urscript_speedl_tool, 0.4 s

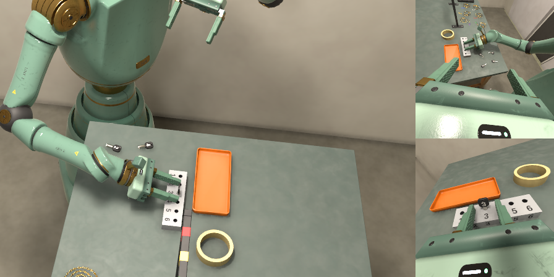R 51 1310 947, 93 35 -6, -6 -1 -100, 45. L 61 1033 1270, -35 56 -75, -90 3 44, 110. Camera 1346, 8 75 65, 99 -11 0

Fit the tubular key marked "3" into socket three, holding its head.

speedl(in_tool([0.048, -0.001, -0.037, 0.00, 0.00, 0.00]), a=5) # right
rq_move(151) # right
speedl(in_tool([0.000, 0.000, 0.000, 0.00, 0.00, 0.00]), a=5) # left
rq_move(0) # left
